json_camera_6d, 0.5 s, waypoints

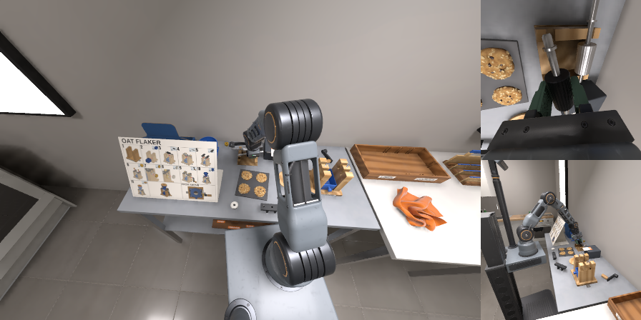R 63 -38 851, 4 33 94, -13 -93 33, 34. Base. Head -7 52. Camera 738, 0 -62 -79
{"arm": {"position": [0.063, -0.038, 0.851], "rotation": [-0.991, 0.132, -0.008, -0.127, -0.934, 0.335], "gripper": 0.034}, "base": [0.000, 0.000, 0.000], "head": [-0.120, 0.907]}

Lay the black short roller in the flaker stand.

{"arm": {"position": [0.152, -0.080, 0.799], "rotation": [-0.640, 0.730, -0.240, -0.762, -0.565, 0.316], "gripper": 0.000}, "base": [0.000, 0.000, 0.001], "head": [-0.120, 0.907]}
